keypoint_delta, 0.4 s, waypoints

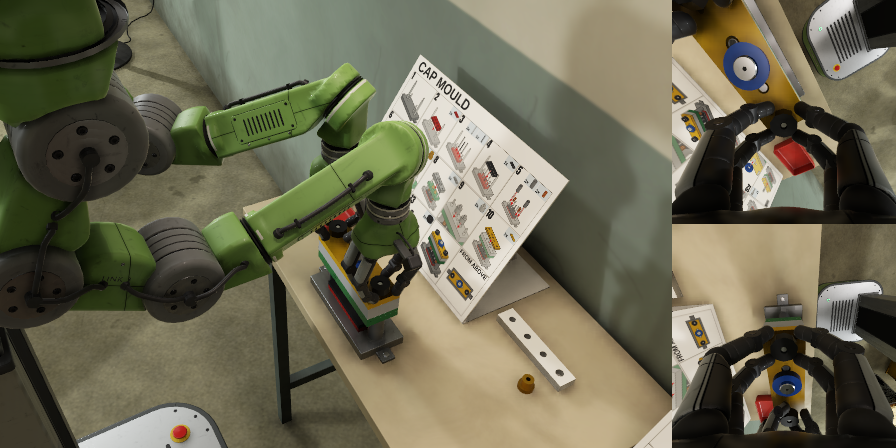R 83 778 696, 0 100 0, -91 0 -42, 21, tips 19 -18 146, 18 19 146, -18 19 146, -18 -19 146. L 18 778 821, -1 100 0, -100 -1 10, 21, tips 19 18 146, 18 -18 146, -18 -18 146, -18 18 146. Base. Camera 920, 1 68 73, 100 -2 0

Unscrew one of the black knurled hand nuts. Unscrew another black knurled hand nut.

R499500500504500460499500540t500499500i500501500m500502500r500500500 L500500500518500534483500465t500501500i500499500m500497500r500501500 B500500500
